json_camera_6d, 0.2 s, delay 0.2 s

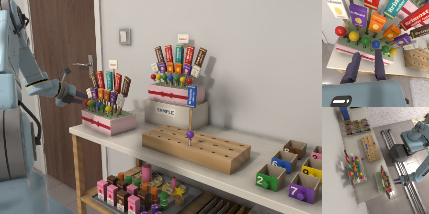R -314 -41 1130, 68 22 70, 70 -50 -52, 33. Base. Camera 391, 1 -97 -25
{"arm": {"position": [-0.314, -0.041, 1.130], "rotation": [-0.232, -0.839, 0.492, 0.696, -0.496, -0.519], "gripper": 0.033}, "base": [0.000, 0.000, 0.000]}

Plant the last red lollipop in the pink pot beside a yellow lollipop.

{"arm": {"position": [-0.217, -0.029, 1.065], "rotation": [0.112, -0.816, 0.567, 0.703, -0.338, -0.626], "gripper": 0.033}, "base": [0.000, 0.000, 0.000]}
